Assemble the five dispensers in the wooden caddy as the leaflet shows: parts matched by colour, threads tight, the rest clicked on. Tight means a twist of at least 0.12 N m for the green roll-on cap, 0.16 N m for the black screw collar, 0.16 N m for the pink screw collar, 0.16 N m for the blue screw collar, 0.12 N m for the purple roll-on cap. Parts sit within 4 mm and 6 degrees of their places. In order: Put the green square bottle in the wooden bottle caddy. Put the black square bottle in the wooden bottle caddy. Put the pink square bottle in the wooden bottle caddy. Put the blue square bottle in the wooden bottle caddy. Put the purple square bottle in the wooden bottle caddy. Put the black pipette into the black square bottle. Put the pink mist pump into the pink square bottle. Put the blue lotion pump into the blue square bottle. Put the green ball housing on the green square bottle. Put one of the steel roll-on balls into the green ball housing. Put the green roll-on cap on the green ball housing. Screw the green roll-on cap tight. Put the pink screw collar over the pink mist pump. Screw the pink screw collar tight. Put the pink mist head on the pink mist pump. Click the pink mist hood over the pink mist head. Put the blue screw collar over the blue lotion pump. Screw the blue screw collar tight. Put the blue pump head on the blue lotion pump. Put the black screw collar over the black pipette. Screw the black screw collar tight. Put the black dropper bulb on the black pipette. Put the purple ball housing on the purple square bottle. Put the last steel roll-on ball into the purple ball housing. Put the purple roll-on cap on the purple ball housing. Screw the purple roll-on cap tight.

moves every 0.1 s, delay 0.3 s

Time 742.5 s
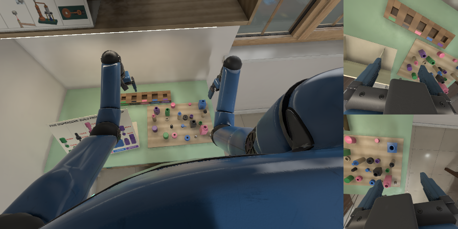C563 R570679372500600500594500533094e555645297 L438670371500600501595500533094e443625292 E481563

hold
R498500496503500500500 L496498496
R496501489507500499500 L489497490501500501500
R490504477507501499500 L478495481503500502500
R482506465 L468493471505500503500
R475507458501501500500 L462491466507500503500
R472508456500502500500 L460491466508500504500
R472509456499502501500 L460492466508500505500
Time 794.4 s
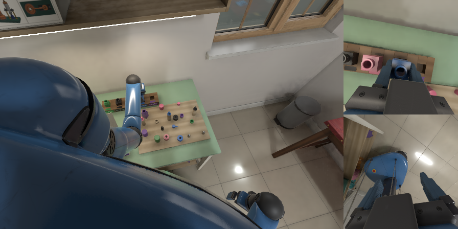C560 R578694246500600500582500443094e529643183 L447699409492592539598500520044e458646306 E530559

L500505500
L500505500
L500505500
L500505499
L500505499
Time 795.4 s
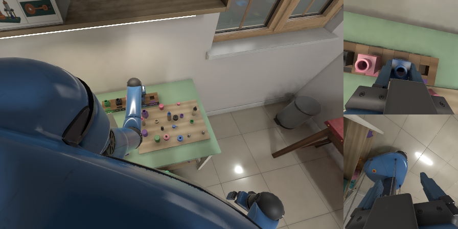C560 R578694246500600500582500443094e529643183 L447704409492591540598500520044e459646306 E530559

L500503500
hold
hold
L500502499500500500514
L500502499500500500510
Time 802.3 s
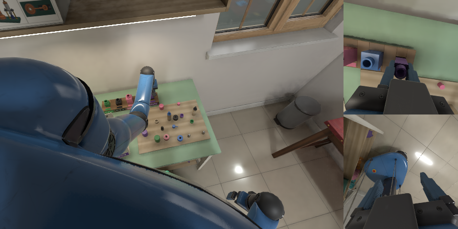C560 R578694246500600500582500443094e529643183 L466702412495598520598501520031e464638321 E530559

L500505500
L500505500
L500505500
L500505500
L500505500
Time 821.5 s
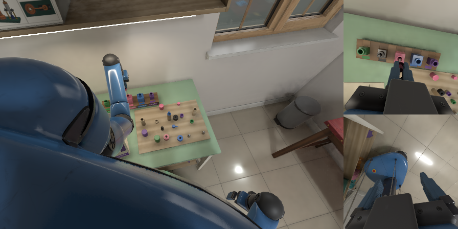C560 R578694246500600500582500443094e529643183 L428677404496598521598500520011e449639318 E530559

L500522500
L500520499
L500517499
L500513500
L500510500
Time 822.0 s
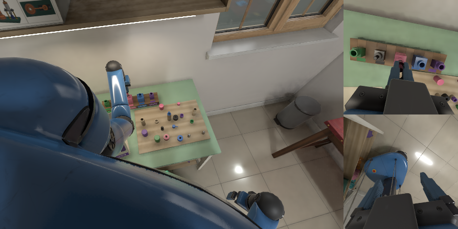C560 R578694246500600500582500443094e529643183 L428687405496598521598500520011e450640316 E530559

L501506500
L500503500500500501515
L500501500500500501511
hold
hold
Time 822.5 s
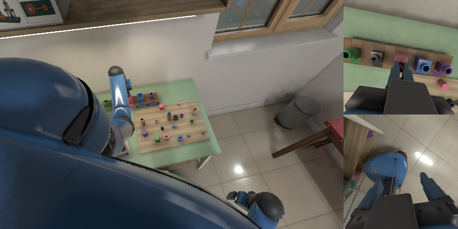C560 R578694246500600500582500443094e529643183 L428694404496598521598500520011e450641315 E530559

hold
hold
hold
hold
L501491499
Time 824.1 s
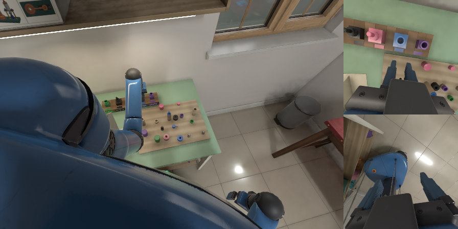C560 R578694246500600500582500443094e529643183 L455687392495598520598501520024e460647303 E530559

L545502479
L544502480
L542502480
L538502482
L530503486
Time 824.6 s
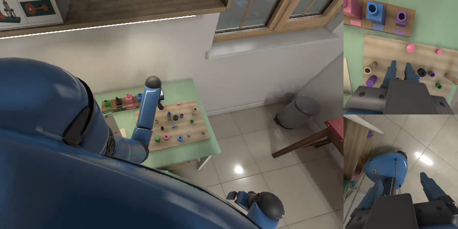C560 R578694246500600500582500443094e529643183 L480689380496598521598500521024e466650293 E530559

L521505490
L513505494
L506503497
L502502499
hold
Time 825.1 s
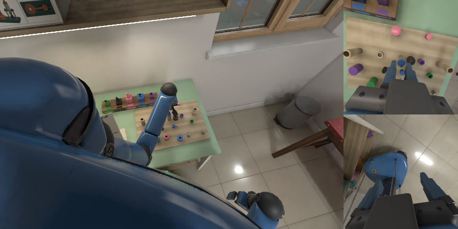C560 R578694246500600500582500443094e529643183 L497691372496598520598500521024e469651288 E530559

hold
hold
L500505500
L499512500
L499516500
L499517500
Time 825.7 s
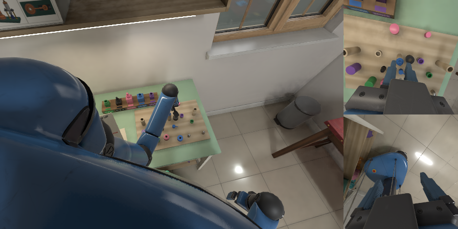C560 R578694246500600500582500442094e529643183 L498691371496598520598500520024e469651288 E530559

L500514500
L500509500
L500505500
L500503500
hold
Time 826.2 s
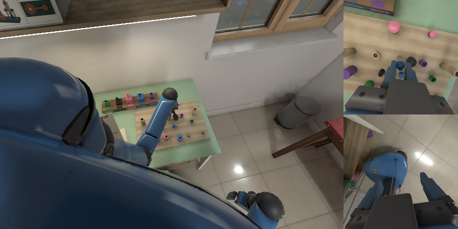C560 R578694246500600500582500442094e529643183 L498700371496598520598500520024e469651287 E530559

L500501499
L500500499500500501484
hold
hold
hold
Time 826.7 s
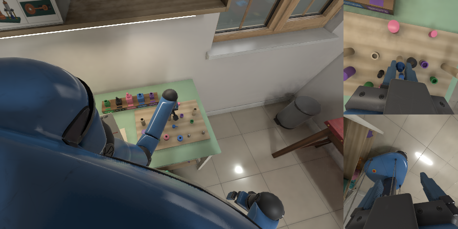C560 R578694246500600500582500443094e529643183 L498701371496598520598500520024e469651287 E530559

hold
hold
hold
hold
L500491500500500500496
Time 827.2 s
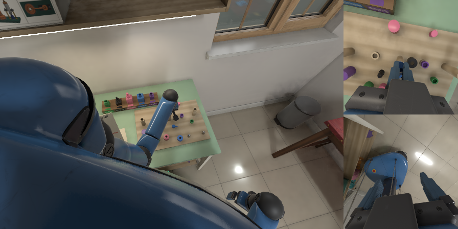C560 R578694246500600500582500443094e529643183 L498701371495598520598500520011e469651287 E530559

L500479500
L500465501500500500504
L499456501
L496455503
L490459508
L479469516
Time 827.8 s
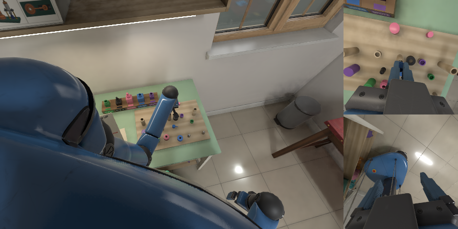C560 R578694246500600500582500442094e529643183 L498692371496598521598500520011e469651288 E530559

L468479524
L461489528
L458496530500500500500
L458500531
L458501531
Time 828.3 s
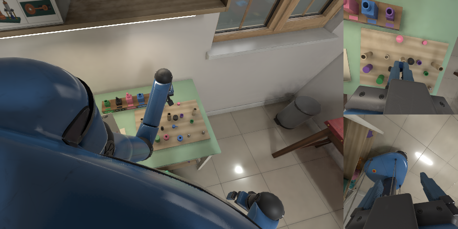C560 R578694246500600500582500443094e529643183 L489673378496598520598500520011e470649297 E530559

L458501531501500500500
L458501530
L460503529
L463505527
L472508521
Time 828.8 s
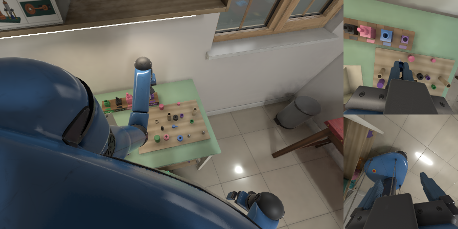C560 R578694246500600500582500442094e529643183 L465672395496598520598500520011e464644310 E530559

L481511514
L491510507
L497506502
L500503500
hold
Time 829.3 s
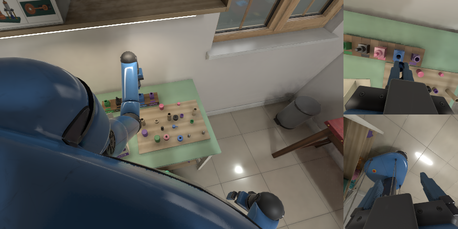C560 R578694246500600500582500442094e529643183 L448676408496598520598500520011e457639319 E530559

hold
hold
L500504499
L500508498
L500514498
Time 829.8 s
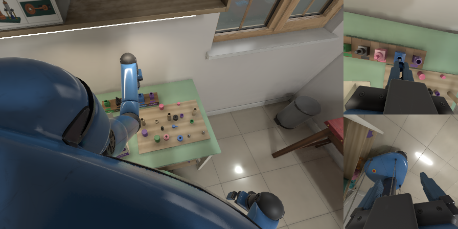C560 R578694246500600500582500443094e529643183 L447678409496598520598500520011e457639319 E530559

L500519499
L500521500
L500522500
L500520499
L500517499
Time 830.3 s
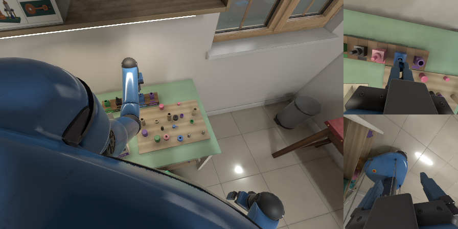C560 R578694246500600500582500443094e529643183 L447686408496598520598500520011e457640318 E530559

L500513500
L500510500
L500506500
L500503500500500500514
L500501500500500500511
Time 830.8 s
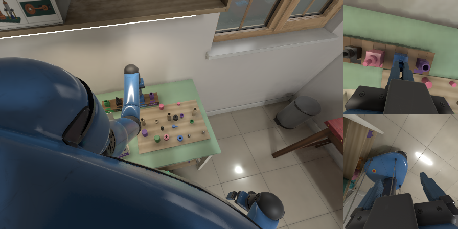C560 R578694246500600500582500442094e529643183 L447695408496598520598500520011e457640317 E530559

hold
hold
hold
hold
hold
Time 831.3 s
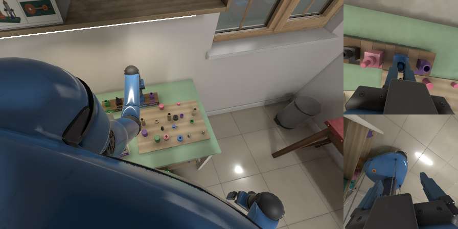C560 R578694246500600500582500442094e529643183 L447697408496598520598500520022e457640317 E530559

hold
L501491499
L503482498499500500515
L510479495
L520482491499500499500
L532491484498500499500
L541501480497500500500
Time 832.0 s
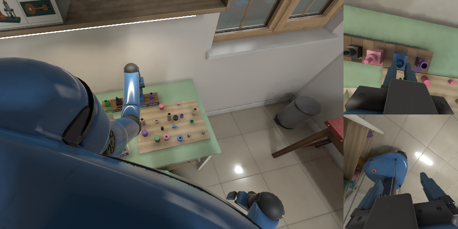C560 R578694246500600500582500443094e529643183 L448692407496598520598500520022e457640317 E530559

L545507478497500500500
L546509478497500499500
L546510478496500499500
L546511478496501499500
L545510478497500499500
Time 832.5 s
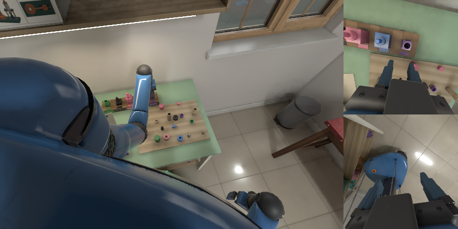C560 R578694246500600500582500443094e529643183 L471691396497599515598500520037e465645309 E530559

L545510477497500499500
L546510477496500499500
L546510477496500499500
L545510478497500499500
L545510478497500499500
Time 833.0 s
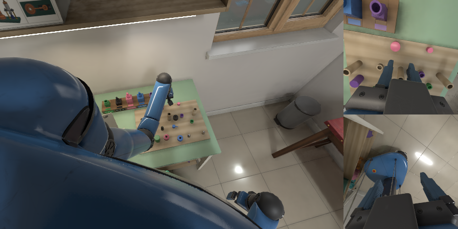C560 R578694246500600500582500443094e529643183 L494696385498600510598500520037e471646304 E530559

L545509478497500499500
L545509478497500499500
L543511479497500498500
L539512481497500498500
L529514486
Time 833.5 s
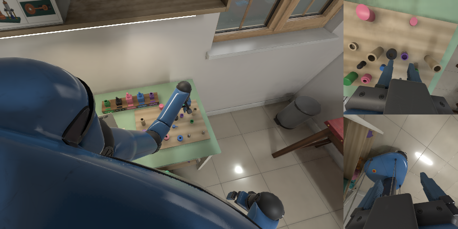C560 R578694246500600500582500443094e529643183 L522702371499600503598501520037e481646302 E530559

L519514491
L510511495
L503507498
hold
L500501500499500500500
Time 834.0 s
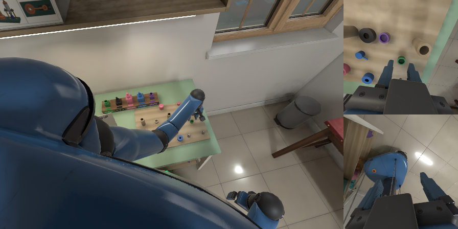C560 R578694246500600500582500443094e529643183 L536709364500600500598500520037e486644302 E530559

hold
hold
L500507500
L499514500501500500500
L499516500
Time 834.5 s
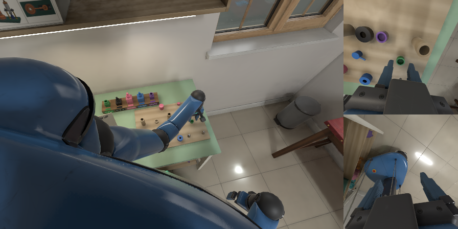C560 R578694246500600500582500442094e529643183 L536710364500600499598500520037e487644302 E530559

L500515500
L500509500
L500504500
hold
L500500500
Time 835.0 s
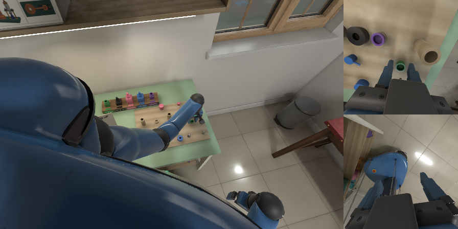C560 R578694246500600500582500442094e529643183 L536718364500600500598500520037e487643303 E530559

L500500500500500500482
hold
hold
hold
hold
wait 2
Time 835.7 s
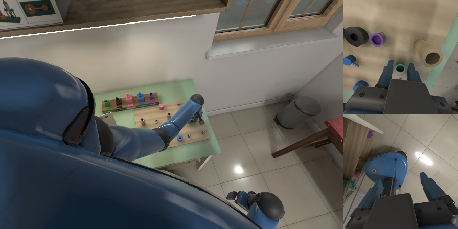C560 R578694246500600500582500442094e529643183 L536718364500600500598500520026e488643303 E530559

L500500500500500500491
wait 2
L500490500
L498479500
L491468501
L482462504
L469466507500499500500
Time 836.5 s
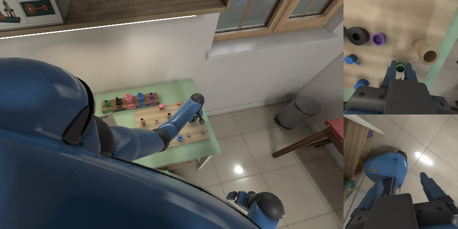C560 R578694246500600500582500443094e529643183 L536715364500600500598500520024e487643303 E530559

L458474509500498500500
L451484510
L448491511499499501500
L448495511499498501500
L448497511500498501500
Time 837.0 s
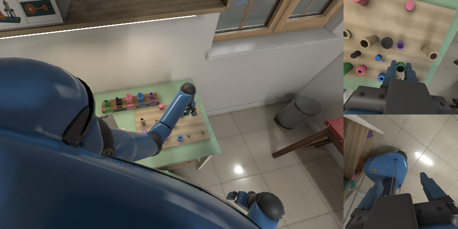C560 R578694246500600500582500443094e529643183 L520698368501600501598499522024e480646300 E530559

L448498511500498501500
L448498511500498500500
L447498511500498500500
L447498511500498501500
L448498511500498501500
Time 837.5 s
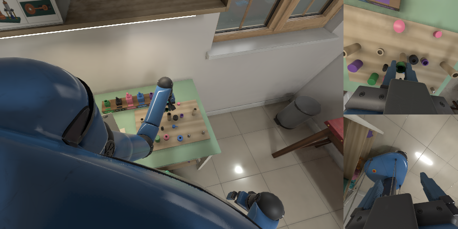C560 R578694246500600500582500442094e529643183 L492696374501600500597499525024e470648298 E530559

L448498511500498501500
L449498511500498501500
L449498511500498501500
L448497511501498500500
L448497512501498500500
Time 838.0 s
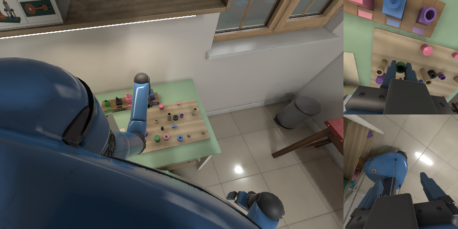C560 R578694246500600500582500443094e529643183 L462695380500600500596500529024e462648301 E530559

L448498511500498501500
L448498511500498501500
L449497511
L448497511500498500500
L449497511
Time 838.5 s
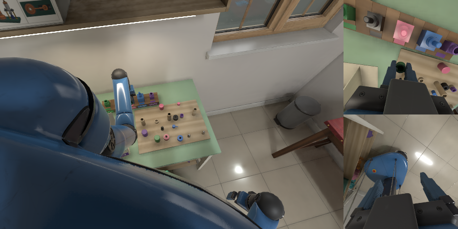C560 R578694246500600500582500442094e529643183 L431694387500600500594500533024e451643310 E530559

L449497511501499501500
L450499511501498501500
L454501510
L464504508
L475509505
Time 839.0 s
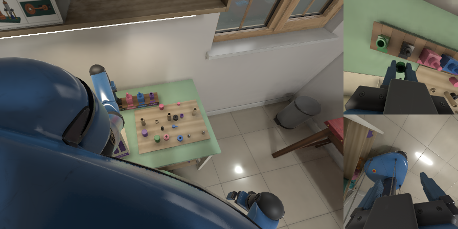C560 R578694246500600500582500443094e529643183 L402693393500600500593500536024e437633321 E530559

L487509503500499501500
L496506501
hold
hold
hold
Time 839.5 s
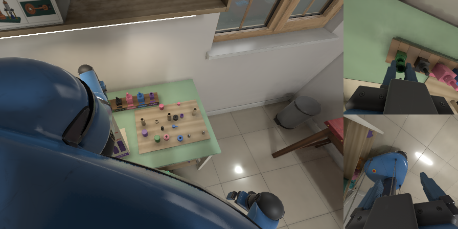C560 R578694246500600500582500442094e530643183 L390697396500600500593500537024e429625327 E530559

hold
L500502500
L500504500500500499500
L500505500
L500505500
L500505500
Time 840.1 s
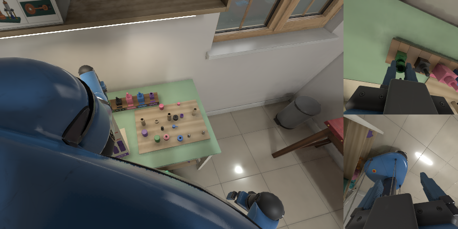C560 R578694246500600500582500443094e529643183 L390697396500600500593500537024e429625327 E530559

L501505499
L500505499
L500505500
L500505500
L501506500
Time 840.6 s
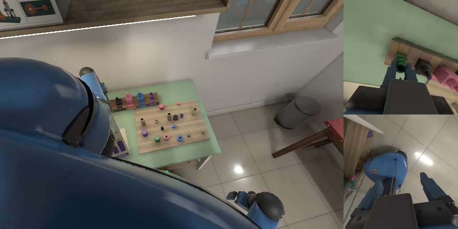C560 R578694246500600500582500442094e529643183 L390701396501600500593500537024e428624328 E530559

hold
hold
L500503500
L500501500500500500514
L500500500500500500511
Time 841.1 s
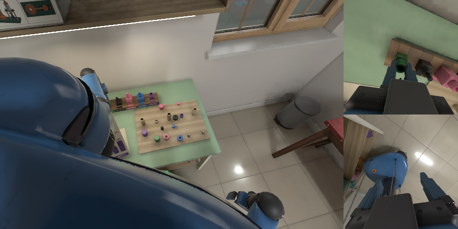C560 R578694246500600500582500443094e529643184 L390702396500600500593500537024e428624329 E530559

hold
hold
hold
hold
hold
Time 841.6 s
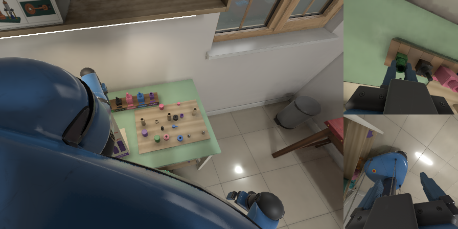C560 R578694246500600500582500442094e529643183 L390701396500600500593500537029e428624328 E530559

hold
L502491499
L504482498
L513479495
L524482490500500500493
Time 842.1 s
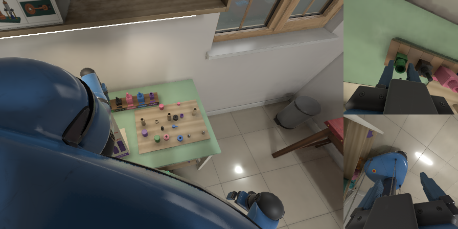C560 R578694246500600500582500442094e529643183 L390701396500600500593500537035e428624328 E530559

L536490485
L545499482499499500500
L549504480
L549506480500499499500
L548507480500499499500
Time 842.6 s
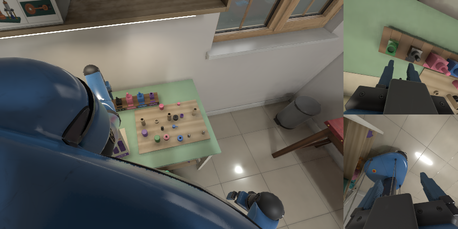C560 R578694246500600500582500443094e529643183 L403693390500600501593500537035e436634320 E530559

L548506480
L548506481
L548506481500499500500
L548506480
L548506480499499499500
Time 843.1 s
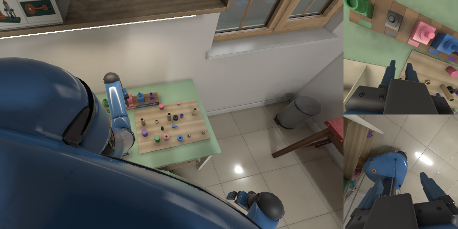C560 R578694246500600500582500443094e529643183 L430695379500600500592500538028e451646305 E530559

L548506481499498499500
L548506481
L548506480
L548506480500499499500
L548506481
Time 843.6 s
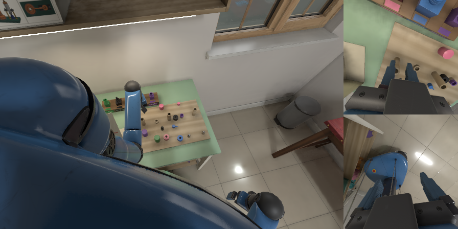C560 R578694246500600500582500443094e529643183 L456699369500600500591500541028e460651291 E530559

L548506481500499500500
L548505481
L548505481500499499500
L548506481
L548506481
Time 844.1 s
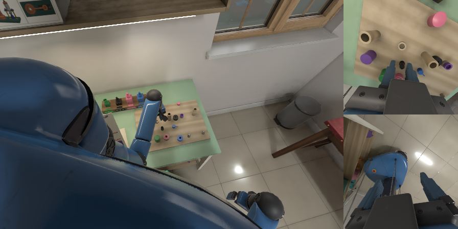C560 R578694246500600500582500443094e529643183 L483702358499600500591500542028e464653281 E530559

L548506481500499500500
L548506481
L546505482
L543505484
L535506487499499499500
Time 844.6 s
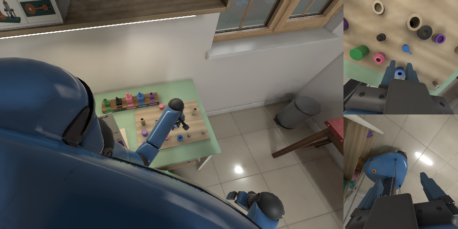C560 R578694246500600500582500442094e529643183 L510705347499600501590500544028e467653279 E530559

L525506491
L515505495500500499500
L507504498
L502502499
hold
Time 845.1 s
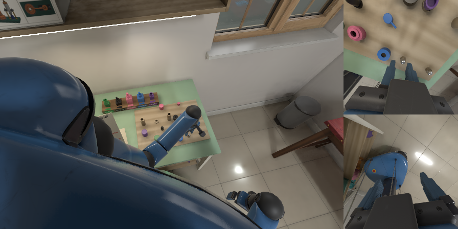C560 R578694246500600500582500443094e529643183 L528708339500600500589500545028e473652282 E530559

L500500500
hold
L500501501
L501507502
L502514502
L501517501
L501515501
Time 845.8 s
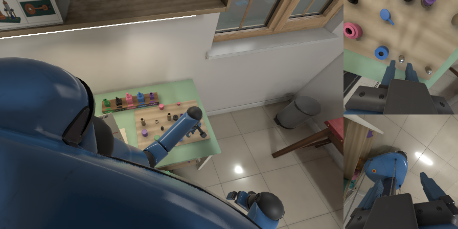C560 R578694246500600500582500442094e529643183 L529710339500600500590500544028e473652282 E530559

L500510500
L500505499
hold
hold
L499500500500500500484
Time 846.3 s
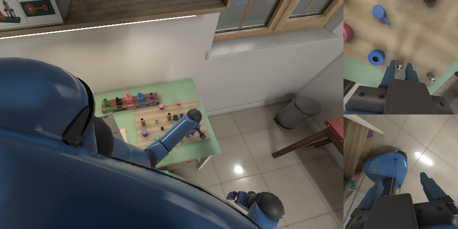C560 R578694246500600500582500443094e529643183 L530717339500600500590500544028e474651283 E530559

hold
hold
hold
hold
L500500500500500500495
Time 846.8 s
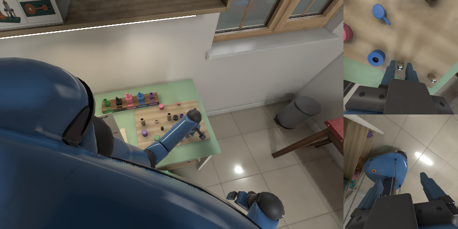C560 R578694246500600500582500443094e529643183 L530718339500600500590500544020e474652283 E530559

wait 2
L499490501
L496481502
L486477505500499500500
L475477510
L464482515
